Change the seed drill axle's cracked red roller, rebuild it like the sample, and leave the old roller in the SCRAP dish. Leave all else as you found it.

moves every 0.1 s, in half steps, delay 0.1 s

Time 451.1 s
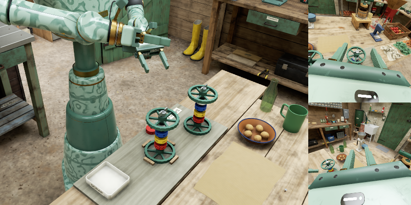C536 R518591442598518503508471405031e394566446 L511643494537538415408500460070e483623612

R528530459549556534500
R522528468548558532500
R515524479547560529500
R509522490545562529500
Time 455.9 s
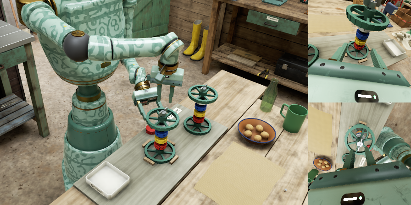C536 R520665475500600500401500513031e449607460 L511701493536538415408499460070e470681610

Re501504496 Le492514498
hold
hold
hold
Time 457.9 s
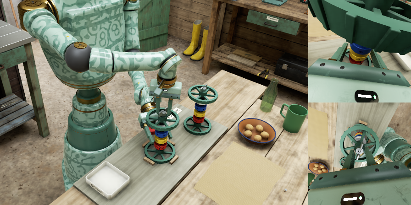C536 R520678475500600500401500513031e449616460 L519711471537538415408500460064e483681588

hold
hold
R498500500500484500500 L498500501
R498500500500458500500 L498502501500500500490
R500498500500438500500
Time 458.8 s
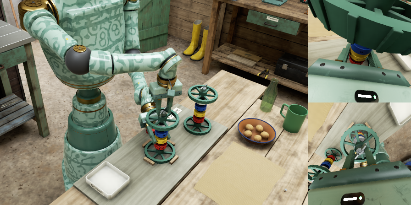C536 R520678475500600500410500456031e449619460 L519711471537538415408500460051e483681588

R500500500500470500500
R498500500500492500500
hold
R486496499
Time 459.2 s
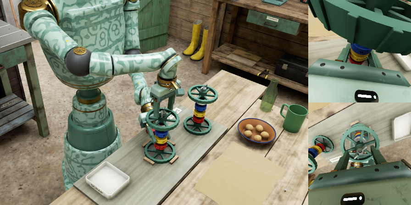C536 R520678475500600500428500431064e449620461 L519711471537538415408500460051e483681588

R466490496
R452490493500502500500
R448494494500504500500
R458498480500506500500
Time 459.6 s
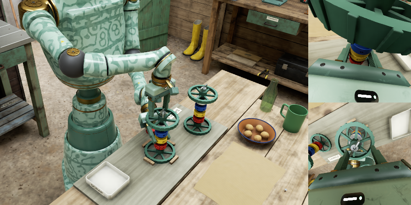C536 R512676474500600500427500432064e441619454 L519711471537537415408500460051e483681588

R471500465502506500500
R494500455501506502500
R517500455500504502500
R534500469498506501500
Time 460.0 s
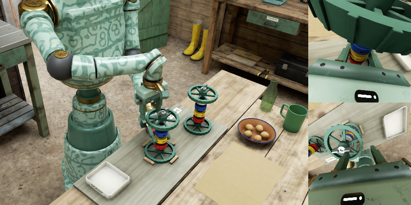C536 R508676468500600501425501434064e437619452 L519711471537537415408500460051e483681588

R546498488498506500500
R542496514500506498500
R530498540500506498500
R507498549
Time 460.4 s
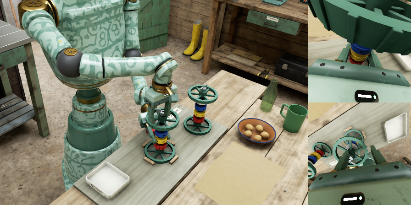C536 R516676465499600500422500437064e444619457 L519711471537538415408500460051e483681588

R482498551500504500500
R462500538500506500500
R453500516500504500500
R457498492500504500500
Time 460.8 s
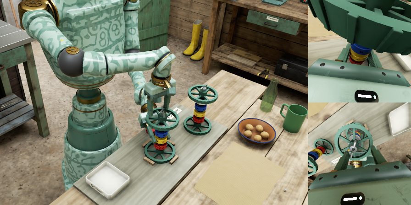C536 R513676474500600500420500440064e443618456 L519711471537537415408500460051e483681588

R468498470502504500500
R488500456501506502500
R511500451500506502500
R531500464
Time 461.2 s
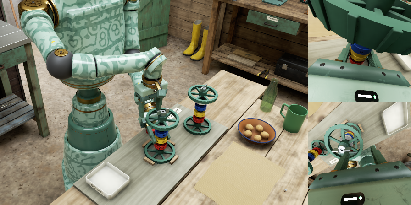C536 R507676469500600500418500443064e437618451 L519711471537537415408500460051e483681588

R543500483500504500500
R537498499500506500500
hold
hold
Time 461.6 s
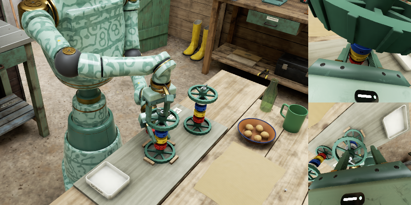C536 R515676465499600500416499446064e444618456 L519711471537537415408500460051e483681587

hold
R501500502
R510498519499502498500
R514498538499504498500
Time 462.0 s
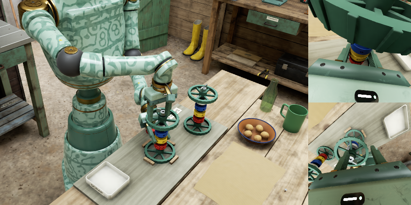C536 R515676465499600500416500446064e444618456 L519711471537537415408500460051e483681588

R501498549500504500500
R482498551500504500500
R463498534500504500500
R452498511502504500500
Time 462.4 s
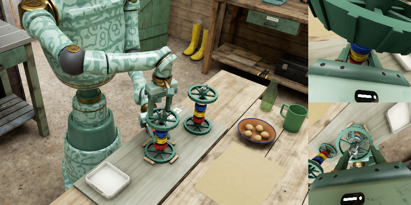C536 R515676474500600499414500449064e445617456 L519711471537537415408500460051e483681588

R458498486502504500500
R471500465500506500500e469510482
R493500453500506500500e485508492
R515500454500504500500
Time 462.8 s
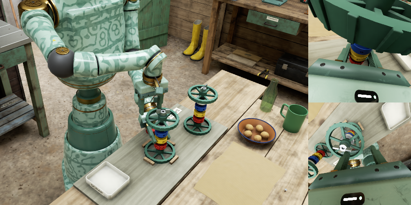C536 R507675471501600500412500453064e437618451 L519711471537537415408500460051e483681587

R534498467500506502500
R544498490500506502500
R541498518500504500500
R528498537499504498500
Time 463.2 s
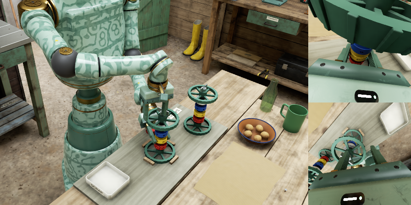C536 R513675465500600500410500456064e442617454 L519711471537537415408500460051e483681588

R507498551499506498500
R486498552500506498500
R467500537502504500500
R455498516500504500500
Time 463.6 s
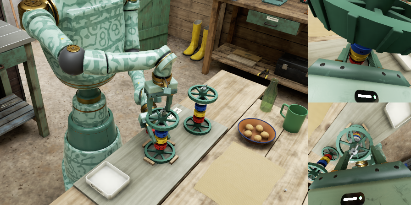C536 R515675475500600499409500460064e445617456 L519711471537537415408500460051e483681587

R457498490500504500500
R466500469502504500500
R488500456502506500500
R509500451500506502500
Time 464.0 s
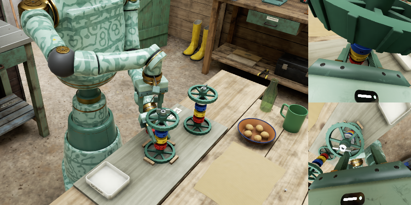C536 R506675474501600500407501462064e437616451 L519711471537537415408500460051e483681587

R529498464498506501500
R542498485
R544498512500504500500
R538498531500506498500
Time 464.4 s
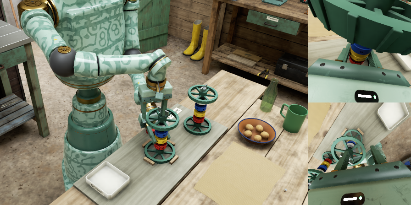C536 R512675466500600500406500466064e441616454 L519711471537537415408500460051e483681588

R535500527
R534502514
R518506519
R501508529
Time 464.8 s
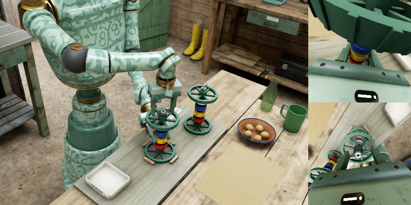C536 R520675471500600500405500468064e448616459 L519711471537537415408500460051e483681587

R495506521
hold
hold
R498498500500500500481
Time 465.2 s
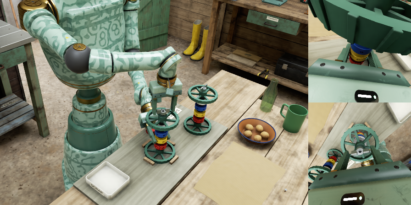C536 R520677475500600500405500468064e449617460 L519711471537537415408500460051e483681588

hold
hold
hold
R502500500500492500500
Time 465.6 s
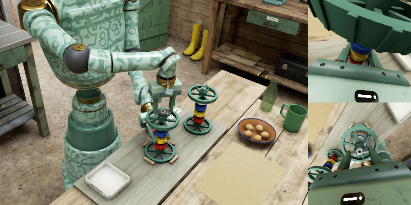C536 R519677475500600500405500468051e449617460 L519711471537537415408500460051e483681588

R502498500500454500500
R501498502500414502490
R501498502501396502500
R501496502501392502500
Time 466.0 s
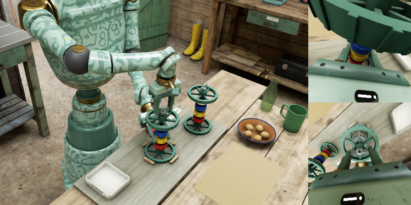C536 R519677475501600500421500439051e448619460 L519711471537537415408500460051e483681588

R501496502501392502500
R501498502502400500500
R503498503500438500500
R503498503500478500500
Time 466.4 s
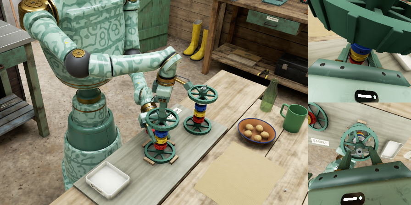C536 R519676474500600500488500401051e448622461 L519711471537537415408500460051e483681588

hold
hold
R501486502
R497472503
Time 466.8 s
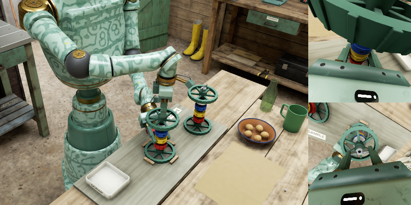C536 R519676474499600500498500400051e449622461 L519711471537537415408500460051e483681588

R478464505500498498500
R455462506500496500500
R430470500501494502500
R415486492501492502500e430500455
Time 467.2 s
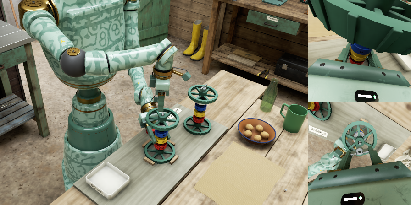C536 R513668476501600499500499400051e441618454 L519711471537537415408500460051e483681587

R414516480502492500500
R423546470501492502500
R442572474500492502500
R461590483500492500500
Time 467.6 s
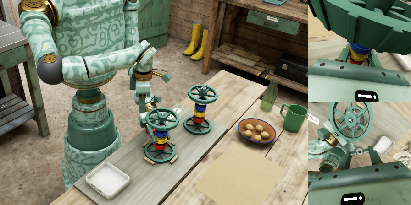C536 R497672471501600500506500400051e429622448 L519711471537537415408500460051e483681588

R472598487500492500500 L498494501
R477598486500492500500 L498484501
R476598488500492500500 L498462500
R476598490498492500500 L498438500
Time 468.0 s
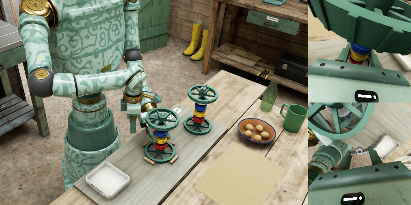C536 R491694467500600500512500401051e421635449 L519711471537538415408500460051e483681588

R477598493498492500500 L498422501
R479596491500494498500 L498412500
R483584494500494498500 L498408500
R488570497 L498408500
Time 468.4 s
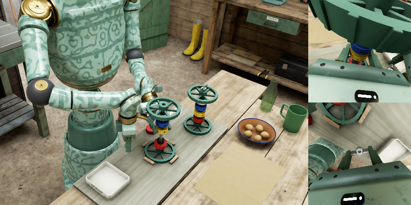C536 R486716464500600500517500401051e416646453 L519696471537539415408500460051e485681589

R494550499 L498408500e513494487
R498532500500500500513 L498410501e514492483
R498516501 L503416505e510492484
L514428511e511494488
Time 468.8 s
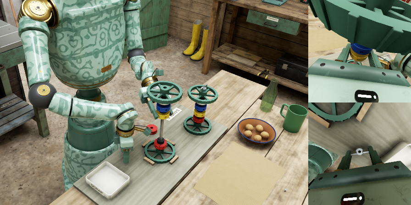C536 R485729463500600500519500402051e416651456 L519675471537538415408500460051e488679585

R498500500498500500500 L532450522e518498502
L549470534498498500500e529502517
L564482544498496500500
R500496502 L571488549498496500500
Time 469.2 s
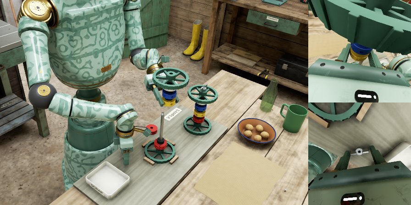C536 R484729463500600500519500402064e416651456 L525667476537538415408501460051e492679586

R500486502 L563490546
R501476502500500498506 L551490539498498500500
R509462504502500492500 L535492527
R517454508504500484500 L519494515500498500500
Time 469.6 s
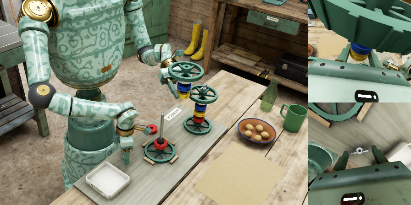C536 R485726463501600500519500402070e415650455 L539665485539537416409500458051e500679593

R526462510504502476500 L509496506
R534474514505502470500
R535478516506500466500
R535478516506500466500
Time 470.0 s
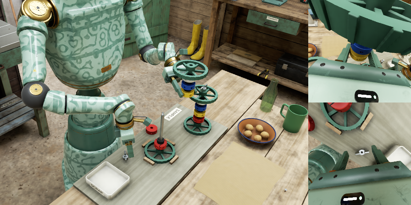C536 R490718465517598503518500402070e411649453 L542665487539538416409500458051e502678595

R536478515506500466500
R538478515506502466500 L498496501499500498500
R536476515506502466500
R536476515506500466500
